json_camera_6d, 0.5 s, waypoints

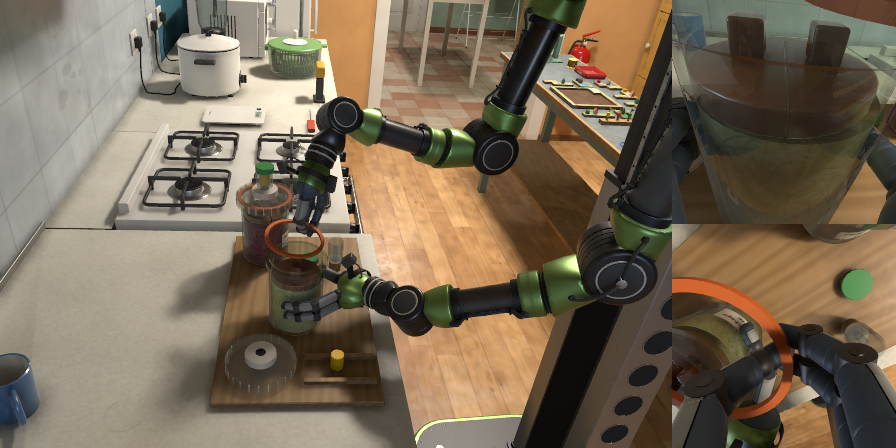R -64 9 1148, -18 85 49, 40 -39 83, 0, tips 0 -1 142, 12 0 144, -12 0 144. L -80 131 1095, -99 5 11, 7 -52 85, 98, tips 0 58 145, 12 -57 147, -12 -57 147. Base. Camera 774, 6 -85 -53
{"right": {"position": [-0.064, 0.009, 1.148], "rotation": [-0.899, -0.346, 0.269, 0.400, -0.394, 0.828], "gripper": 0.000, "thumb": [0.000, -0.001, 0.142], "index": [0.012, 0.000, 0.144], "middle": [-0.012, 0.000, 0.144]}, "left": {"position": [-0.080, 0.131, 1.095], "rotation": [-0.098, -0.854, -0.512, 0.073, -0.519, 0.852], "gripper": 0.098, "thumb": [0.000, 0.058, 0.145], "index": [0.012, -0.057, 0.147], "middle": [-0.012, -0.057, 0.147]}, "base": [0.000, 0.000, 0.000]}

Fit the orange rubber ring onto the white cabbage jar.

{"right": {"position": [-0.060, 0.007, 1.150], "rotation": [-0.880, -0.365, 0.304, 0.439, -0.382, 0.813], "gripper": 0.000, "thumb": [0.000, 0.021, 0.127], "index": [0.012, -0.018, 0.133], "middle": [-0.012, -0.018, 0.133]}, "left": {"position": [-0.081, 0.132, 1.093], "rotation": [-0.098, -0.852, -0.514, 0.063, -0.521, 0.851], "gripper": 0.083, "thumb": [0.000, 0.023, 0.143], "index": [0.012, -0.031, 0.147], "middle": [-0.012, -0.030, 0.147]}, "base": [0.000, 0.000, 0.000]}
